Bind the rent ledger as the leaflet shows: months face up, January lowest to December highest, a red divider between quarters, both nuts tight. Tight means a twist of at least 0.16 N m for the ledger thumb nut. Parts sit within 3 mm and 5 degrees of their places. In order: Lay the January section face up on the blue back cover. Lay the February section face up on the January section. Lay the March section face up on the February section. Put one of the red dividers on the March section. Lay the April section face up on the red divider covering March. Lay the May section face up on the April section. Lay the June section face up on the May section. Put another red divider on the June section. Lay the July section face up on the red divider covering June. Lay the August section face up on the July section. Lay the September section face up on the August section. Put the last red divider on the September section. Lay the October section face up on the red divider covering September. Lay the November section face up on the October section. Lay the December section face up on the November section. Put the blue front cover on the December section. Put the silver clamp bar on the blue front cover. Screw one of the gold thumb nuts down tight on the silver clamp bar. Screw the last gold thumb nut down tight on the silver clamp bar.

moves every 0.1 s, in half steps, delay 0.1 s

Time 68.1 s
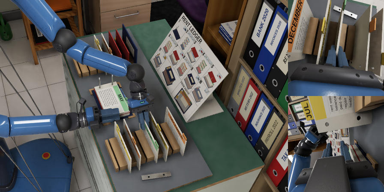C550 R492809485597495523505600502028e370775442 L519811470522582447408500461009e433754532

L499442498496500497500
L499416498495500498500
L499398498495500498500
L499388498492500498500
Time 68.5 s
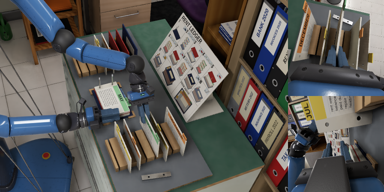C550 R492809485597495523505600502028e370775442 L519794469524580445408500461009e432755532

R499498498 L494392501491500500500
R492490493502500492500 L470418508489502513500
R481480486505500484500 L446448514486504528500
R469470478508500477500 L435474518485504534500
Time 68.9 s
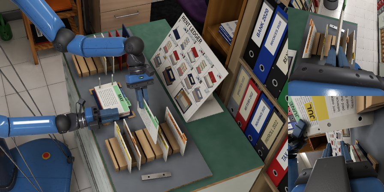C550 R490807483597489523511599504028e369775441 L513776471516577438408489462009e432755534

R462460473510498469500 L428486519486502536500
R457456472511498466500 L427492520487502537500
R456456470513498465500 L429494521485504538500
R456456470513498465500 L431492520485504538500
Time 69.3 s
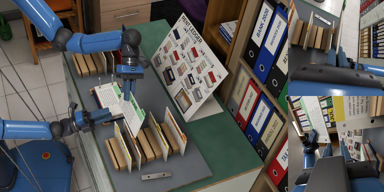C550 R479797476590461522537592513028e365774441 L496774476492570429416457468009e429759539

R457458469510500465500 L429492521487504537500
R457458469510500465500 L428492519487504537500
R458456471511498466500 L431492520486502536500
R476448477511498471500 L441492517487502530500
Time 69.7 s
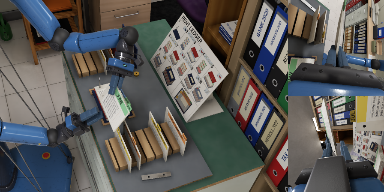C550 R471789471578441519556581519028e364774442 L482772480475560424428436474009e424763543

R498440485510500476500 L457494513490502524500
R529438498506500485500 L476496506494502515500
R552440507
R554448511
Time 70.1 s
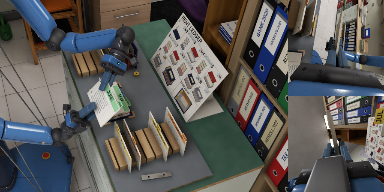C550 R476775470571432517565573523028e367775444 L476771482468553422435427477009e421765545

R540462510
R519478505
R505492502
hold
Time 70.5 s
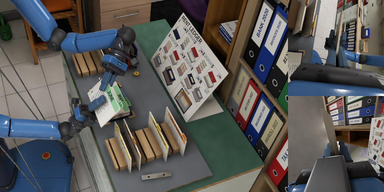C550 R482770471571432517564573523028e370775444 L477771482468553422435427477009e421765545

R500500500499500498472
R500500500
hold
hold
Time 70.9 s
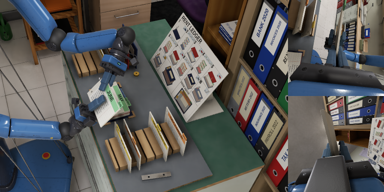C550 R482770471571431517565573523017e370775445 L477771482468553422435427477009e421765545

hold
hold
L498500501500500500513
hold
